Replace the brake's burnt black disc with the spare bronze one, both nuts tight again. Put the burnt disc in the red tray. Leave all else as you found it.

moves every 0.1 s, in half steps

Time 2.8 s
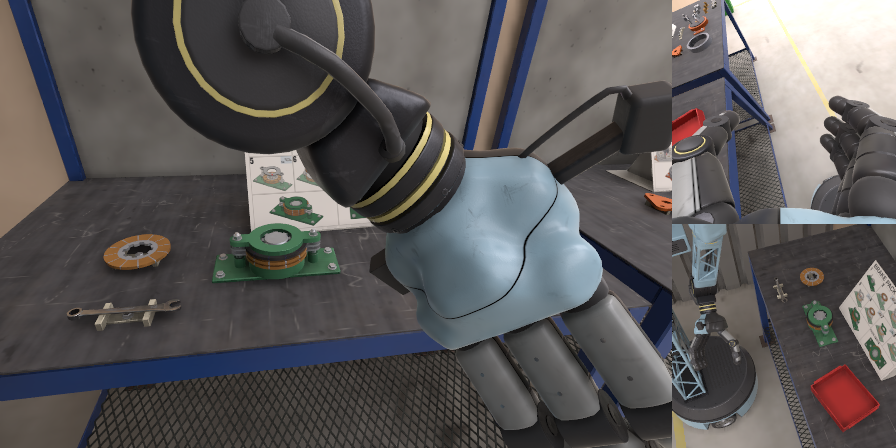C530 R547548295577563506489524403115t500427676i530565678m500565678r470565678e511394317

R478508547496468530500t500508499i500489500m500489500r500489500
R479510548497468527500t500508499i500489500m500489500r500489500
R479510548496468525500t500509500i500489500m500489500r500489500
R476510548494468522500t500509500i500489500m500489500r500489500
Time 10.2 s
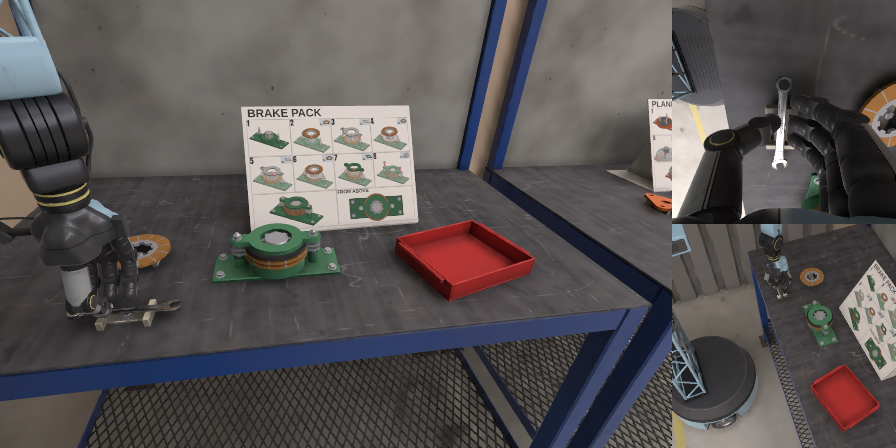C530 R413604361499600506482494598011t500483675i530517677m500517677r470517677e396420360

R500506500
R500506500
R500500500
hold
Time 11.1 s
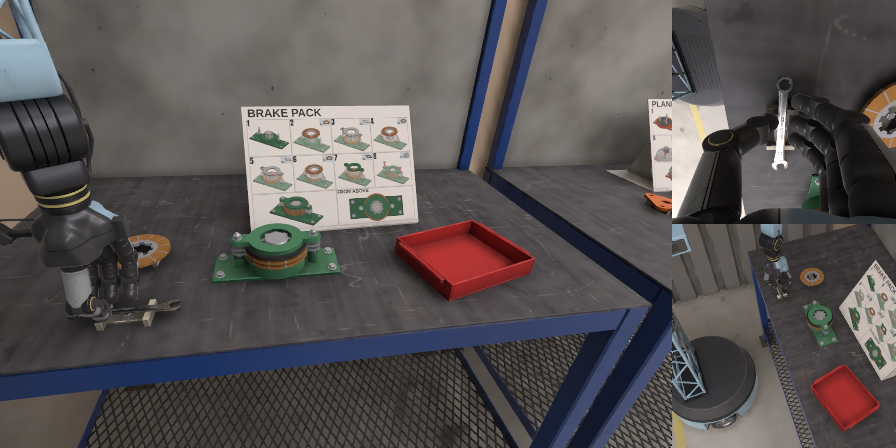C530 R413604361499600506482494598014t500480676i530518678m500518678r470518678e396421360

R514500504t500493501i500504500m500504500r500504500
R519500505
R518502504
R513508502t500499499
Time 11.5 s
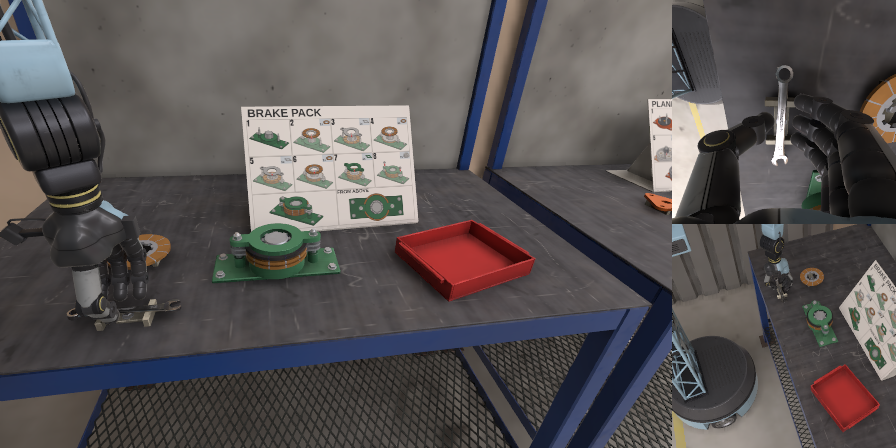C530 R416604362499600506482494598024t500474677i530522678m500522678r470522678e399421361

R504512500t500501499
R500514500
R501516497t500501500i500501501
R501514497
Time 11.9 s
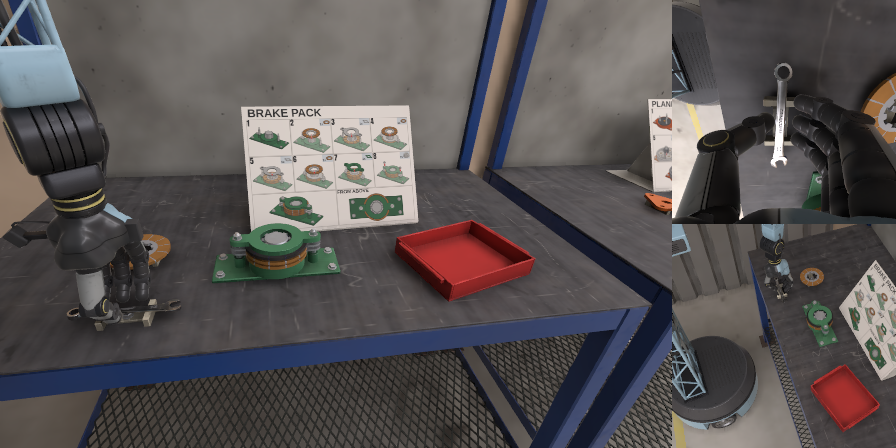C530 R416605362498600507482493598023t500475676i530521676m500522678r470522678e400422362

R501514497499500498500i500502503
hold
Ri500503504
hold
Ri500504504
Ri500505504
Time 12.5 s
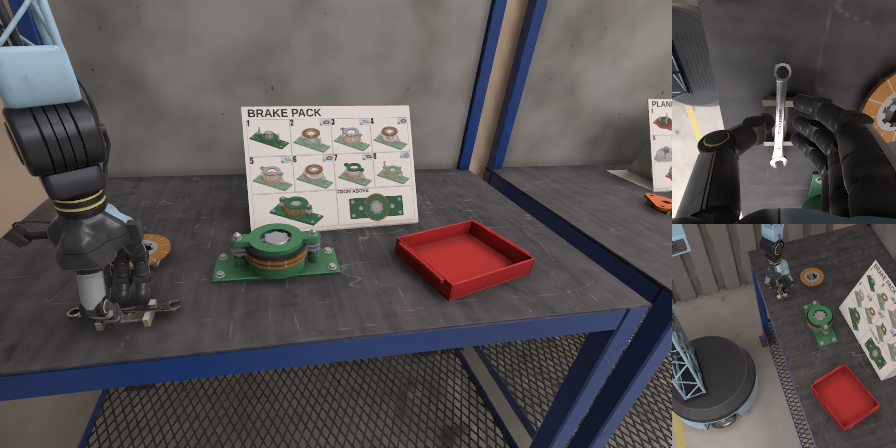C530 R416605363497600508482492598023t500476676i530520676m500522678r470522678e400422362

Rt500503500i500501502m500497500r500497500
Rt500505500i500498502m500495500r500495500
hold
Rt500505500m500495500r500495500
Rt500505500m500495500r500495500
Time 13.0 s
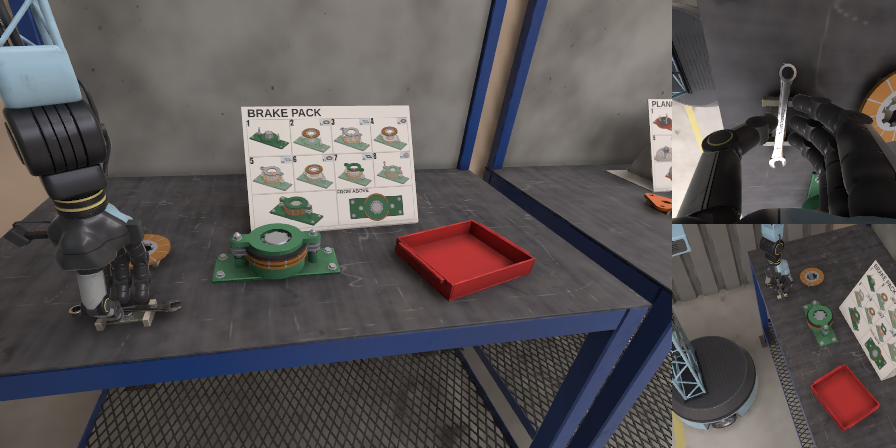C530 R416605363497600508482492598013t500480676i530519676m500517678r470517678e400422362

Rt500505500i500498502m500495500r500495500
Rt500505500m500495500r500495500
Rt500500499m500499500r500495500
Rt500499500r500495500
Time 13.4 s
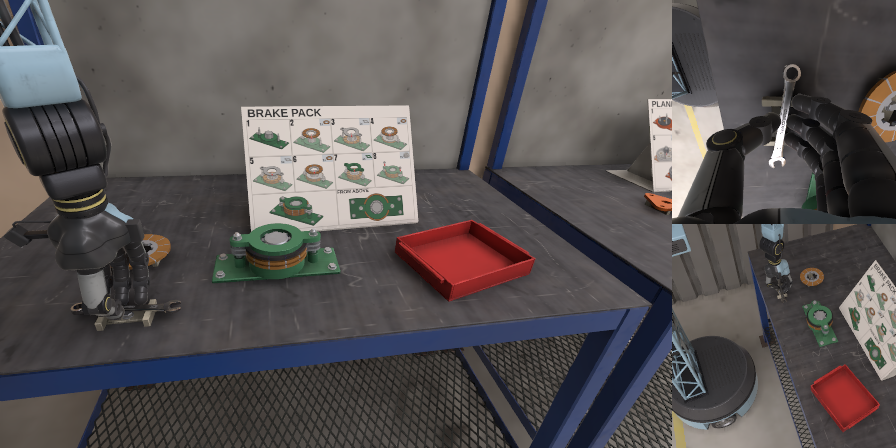C530 R416605363497600508482492598007t500483676i530519677m500513679r470511678e400422362

Rr500500499
Rr500501500
hold
Ri500498501
hold
Rt500501500i500503502r500499500
Rt500506498i500500501m500497499r500497499
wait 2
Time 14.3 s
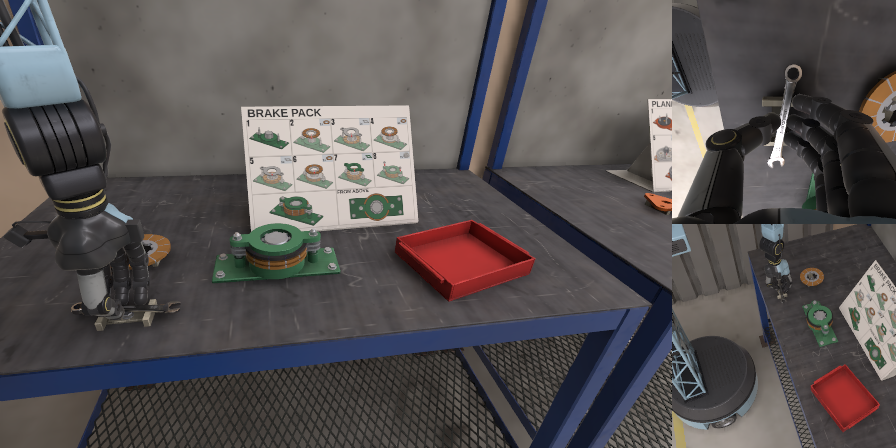C530 R416605363497600508482492598006t500484676i530519676m500513678r470511678e400422362

hold
R500500500500500500500
hold
Rm500497499r500497499
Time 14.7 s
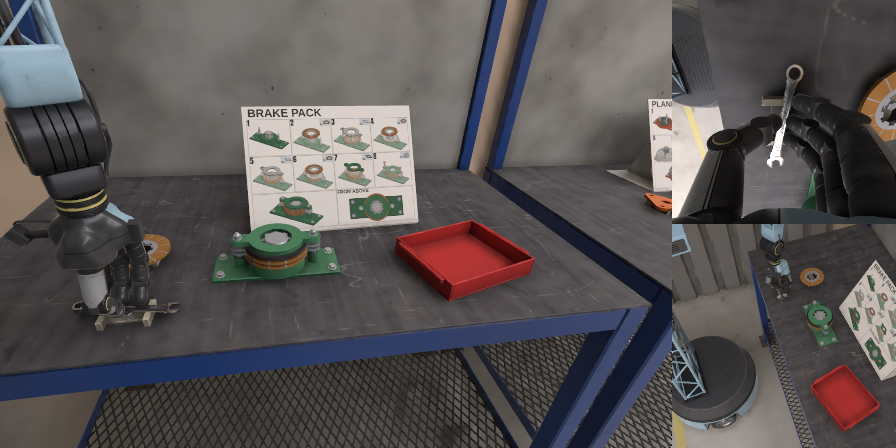C530 R416605363497600508482491598003t500486675i530519677m500512678r470510678e400422362

Ri500499500m500497499
hold
hold
R500500500500500500500
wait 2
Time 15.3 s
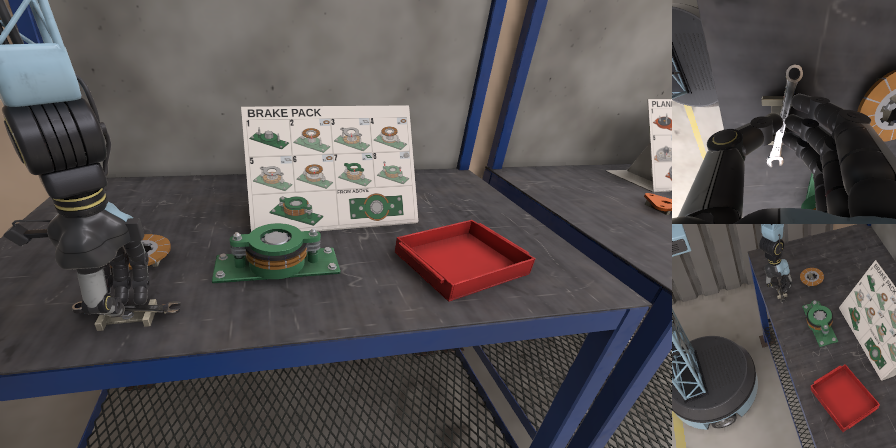C530 R416605363497600508482492598002t500486675i530518677m500511678r470509678e400422362

hold
R501508497499500498500
R501516493495500496500t500501500m500499500
Rt500499500m500501500r500501500
Ri500500501
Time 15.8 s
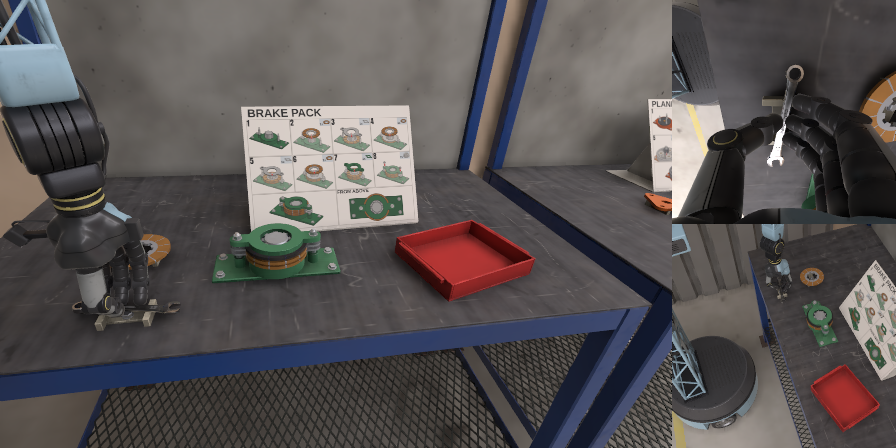C530 R416605363498600507482493598002t500487675i530519677m500512678r470509678e400422362

Rt500498500i500501501m500501500r500501500
Rt500498500m500501500r500501500
R500502496t500497500i500502501m500502500r500503500
R500486496t500493500i500507501m500508500r500508500
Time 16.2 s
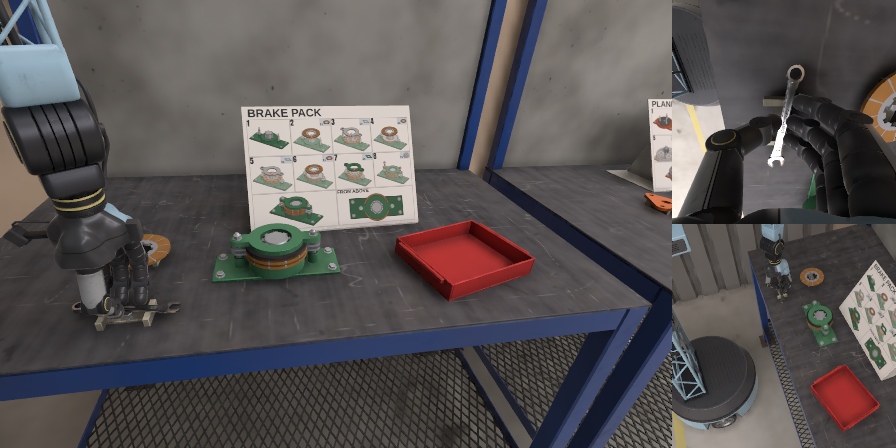C530 R416605362498600507482493598005t500485675i530520677m500513677r470511677e400422362

R499474498t500491501i500510501m500512501r500515500
R500468500i500507501m500509501r500511501
R500478500t500495501i500502500m500504501r500506501
Ri500498500r500501500
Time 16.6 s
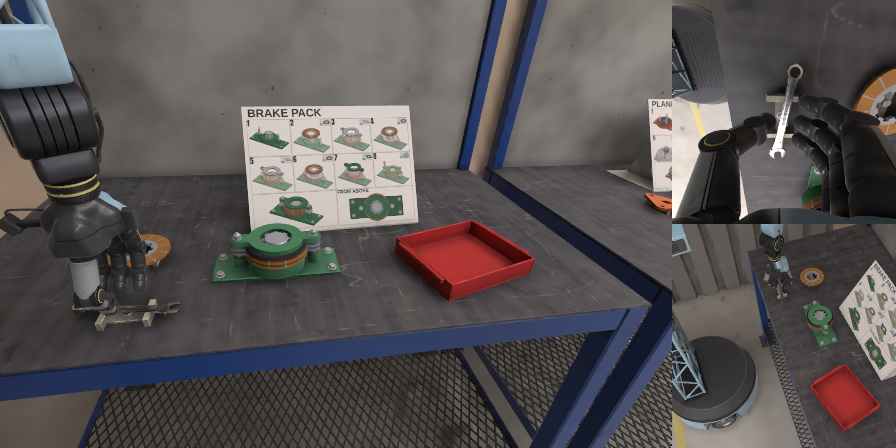C530 R416600362499600506482494598023t500477675i530528678m500523678r470523678e401416360

Ri500497500
Ri500497500m500499500
Ri500497500
R495496498t500495500i500502500m500503500r500504500
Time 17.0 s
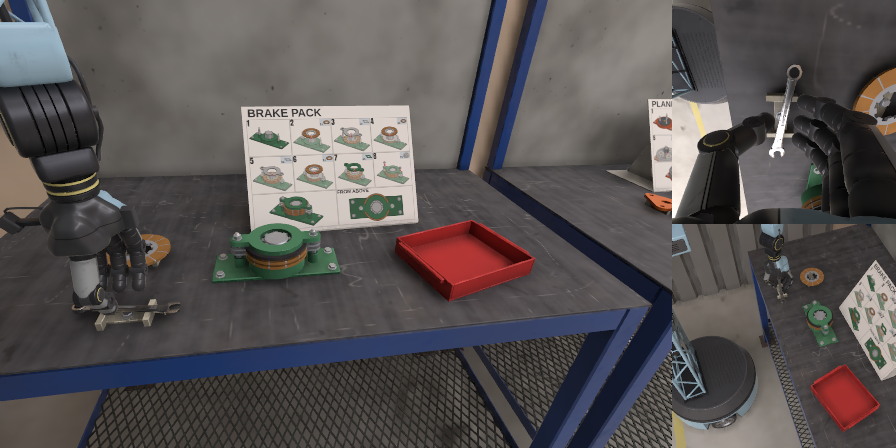C530 R416600362499600506482494598024t500476676i530525678m500523678r470523678e401416360

R481488495m500504500
R477484492
hold
hold
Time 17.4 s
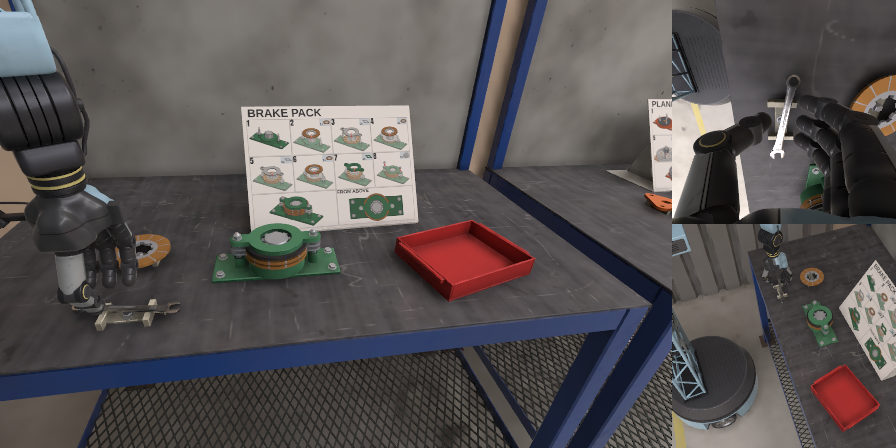C530 R413598361499600506482494598033t500471676i530528678m500527678r470527678e398414359

hold
hold
hold
Rt500502500i500498500m500498500r500499500
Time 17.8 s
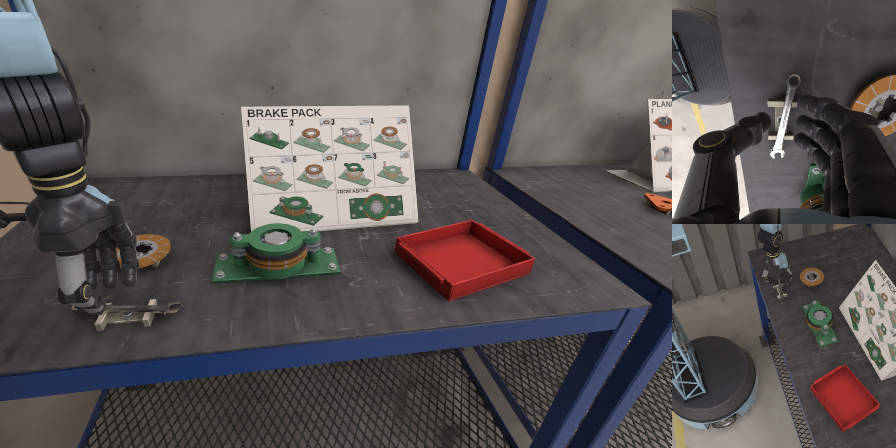C530 R413598361499600506482494598033t500471676i530528678m500527678r470527678e398414359

R499504503t500505500i500495500m500494500r500496500
R497508504502502499500i500495500
R496510505t500505500i500495500m500494500r500496500
R495510503t500505500i500495500r500496500
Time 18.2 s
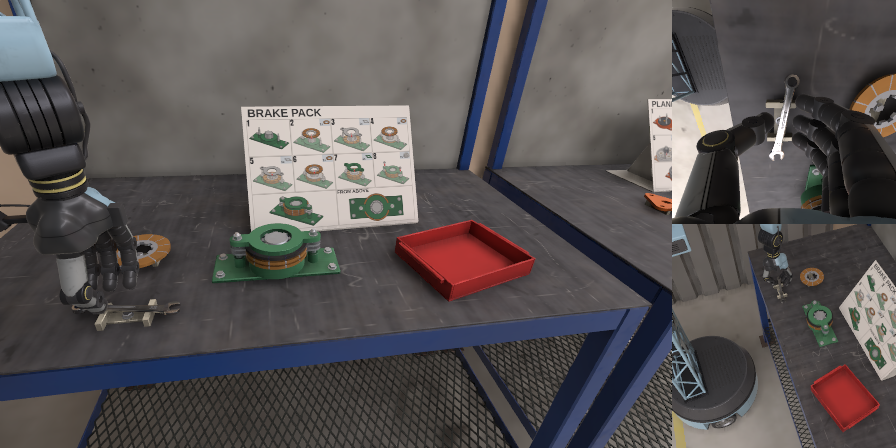C530 R413599362499600507483493598023t500475676i530523678m500521678r470523678e397415359

R496510505t500501500i500499500m500499500r500501500
R496510505500502500500t500506498i500496499m500496499r500497499
R494510506t500501500i500499500m500499500r500499500
R496508505t500502500i500499500m500499500r500499500
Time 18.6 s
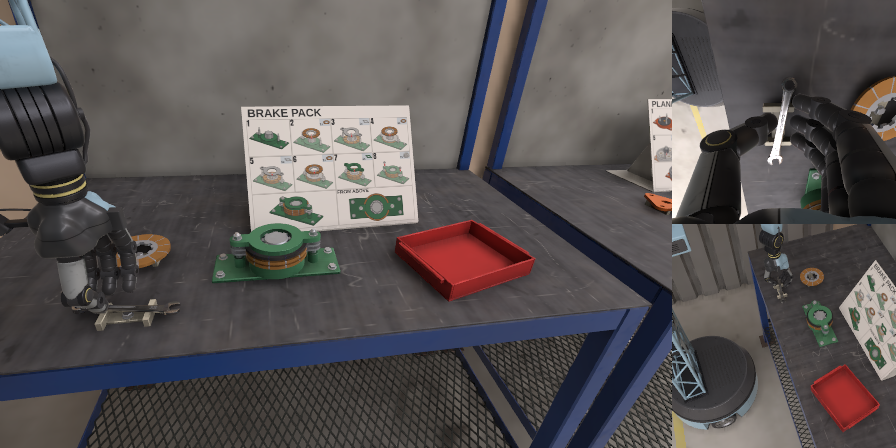C530 R412601363499600507484493598015t500480675i530519678m500518678r470521677e396417359

R497508504t500506498i500496499m500497499r500497499
R498508501t500499501i500499500m500501500r500500501
R500508500t500498501i500501500r500499501
R500506500
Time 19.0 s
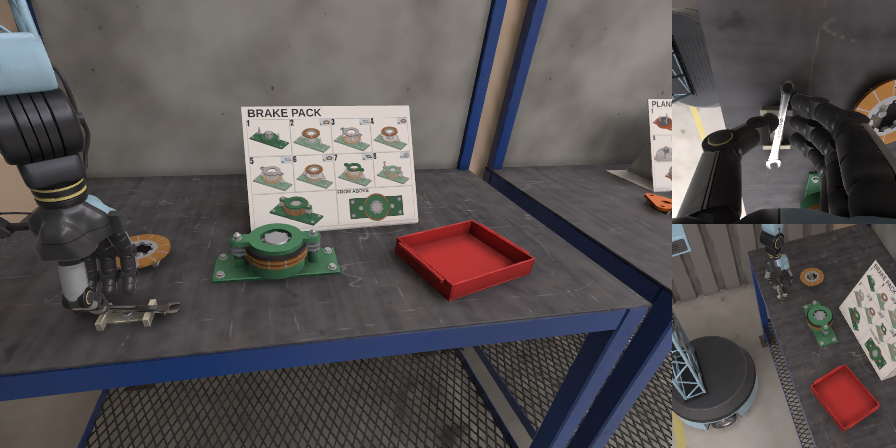C530 R411603363499600506484494598014t500480675i530518678m500518678r470520678e395419360

R500506500
R500506500r500499500
R500506500
R501504502
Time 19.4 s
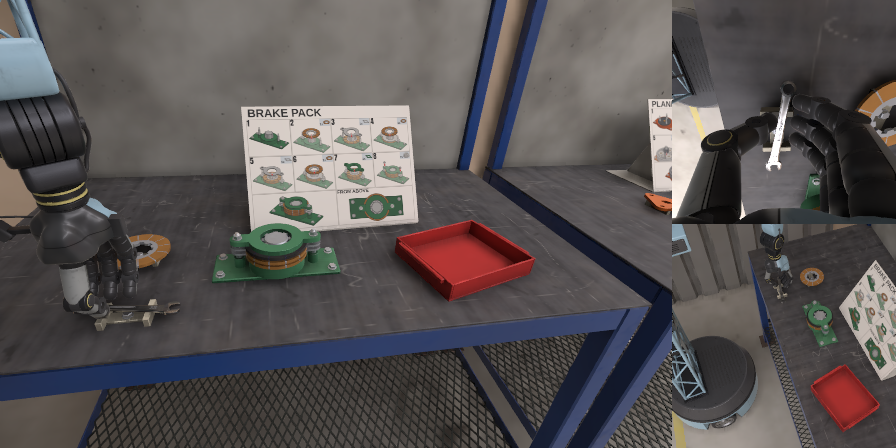C530 R411604363499600506484494598016t500479676i530519678m500519678r470519678e395420360

R500500500
hold
hold
hold
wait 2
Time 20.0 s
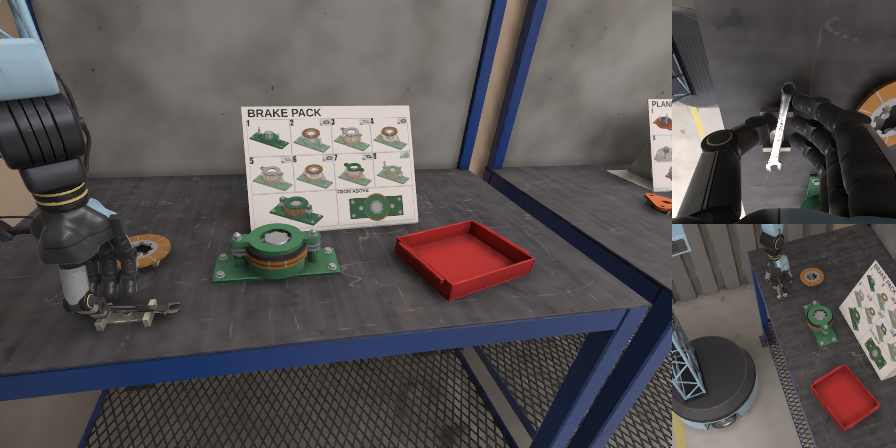C530 R411604363499600506484494598016t500479676i530519678m500519678r470519678e395420360

R508500498t500498500i500501500m500501500r500501500
R514498497t500494500i500504500m500505500r500505500
R521500493t500491500i500506500m500507500r500507500
R519502494t500493500
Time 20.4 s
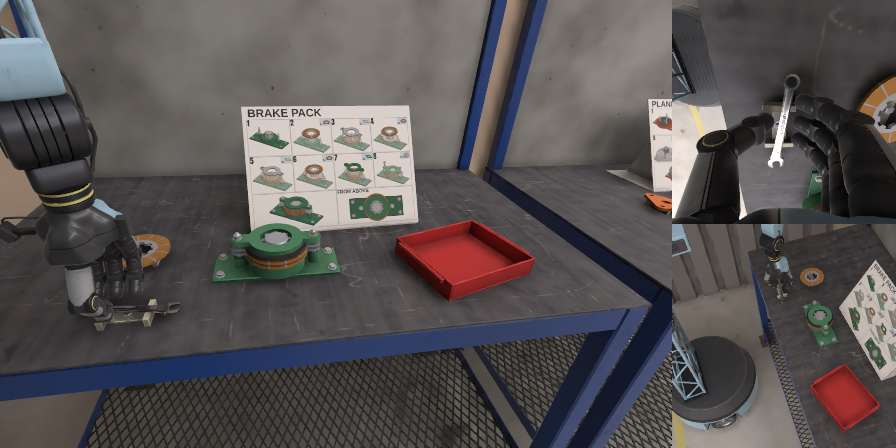C530 R414604362499600507484493598025t500474676i530523678m500523678r470523678e397420361

R513508495t500497500
R505512497i500502500
R502514499i500501500
R500512500
